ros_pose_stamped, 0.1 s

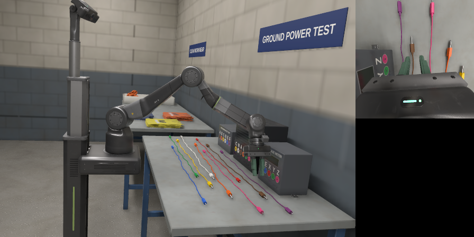R 671 -381 933, 2 -33 -94, -100 -7 0, 25. Base. Camera 84 -1546 1370, 18 97 -17, 98 -17 7
pose: {position: {x: 0.6710, y: -0.3807, z: 0.9325}, orientation: {x: 0.722, y: -0.671, z: 0.122, w: 0.117}}
gripper: {position: 0.0249}
base: {forward: 0.0000, left: 0.0000, turn_left: 0.000}

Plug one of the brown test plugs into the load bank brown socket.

pose: {position: {x: 0.6847, y: -0.3881, z: 0.8990}, orientation: {x: 0.714, y: -0.679, z: 0.126, w: 0.117}}
base: {forward: -0.0001, left: 0.0000, turn_left: 0.000}
